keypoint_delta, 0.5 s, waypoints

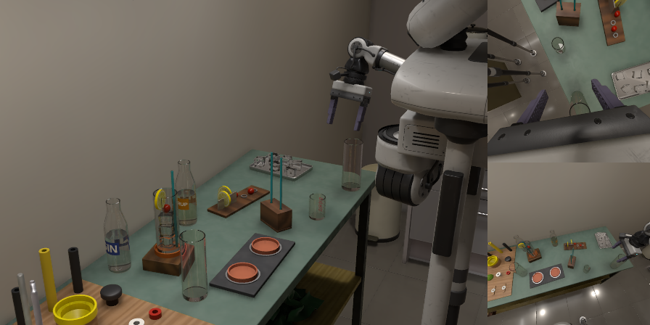R 293 605 1737, -22 95 -24, -76 -1 65, 84. Base. Camera 1701, 0 39 92, 100 1 0

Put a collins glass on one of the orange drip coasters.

R570543593486494488492496495
